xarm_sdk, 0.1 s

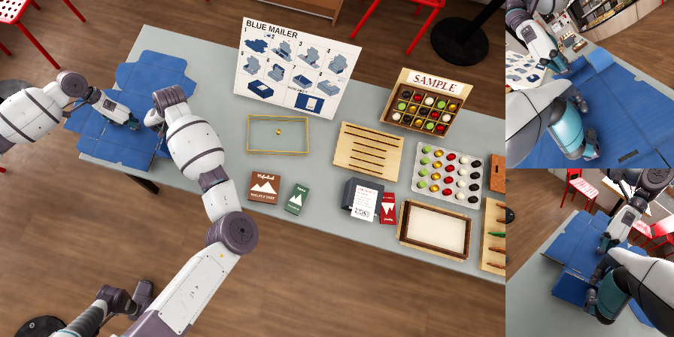R 735 -4 858, -3 -26 -96, 7 96 -26, 0, tips 24 45 133, 28 65 136, 9 56 79. L 736 188 801, 0 -2 -100, -1 100 -2, 24, tips 24 -27 133, 25 -89 134, 9 -55 91. Base. Camera 377 -411 1936, 29 6 -96, 29 -96 2
right.set_servo_cartesian([734.5, -4.2, 858.0, -164.7, -0.7, 175.9])
right.set_gripper_position(0)
right.move_thumb(23.8, 45.0, 132.7)
right.move_index(27.8, 64.8, 136.4)
right.move_middle(8.8, 56.0, 78.5)
left.set_servo_cartesian([735.6, 187.5, 801.0, -178.8, 0.0, -179.3])
left.set_gripper_position(172)
left.move_thumb(24.3, -27.2, 132.5)
left.move_index(25.4, -88.7, 134.0)
left.move_middle(8.7, -54.6, 91.2)
base.move(0.0, 0.0, 0.0)

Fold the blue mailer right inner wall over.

right.set_servo_cartesian([735.4, -1.0, 856.8, -165.4, -1.0, 176.3])
right.move_thumb(26.1, 57.8, 126.9)
right.move_index(30.4, 51.8, 126.9)
right.move_middle(8.9, 56.0, 78.5)
left.set_servo_cartesian([734.8, 186.2, 793.4, -178.7, -0.2, -179.4])
left.set_gripper_position(179)
left.move_thumb(24.3, -26.8, 133.4)
left.move_index(25.3, -89.2, 135.1)
left.move_middle(8.7, -54.6, 91.3)
